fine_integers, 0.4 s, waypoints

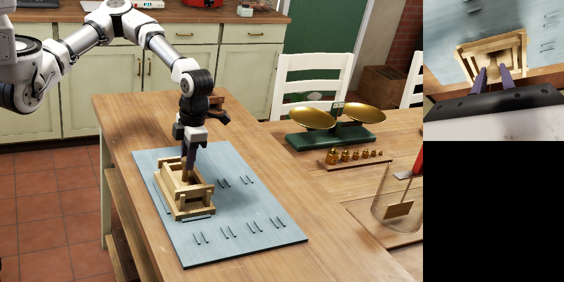R 615 -182 123, -1 0 -100, -11 -99 0, 28. Base. Camera 139 -1008 748, 48 72 -50, 87 -49 12
61506,-18151,12297,-31352,1799,227,2826,0,0,0

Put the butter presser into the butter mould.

61452,-18167,10480,-31371,1806,55,3826,-7,4,1
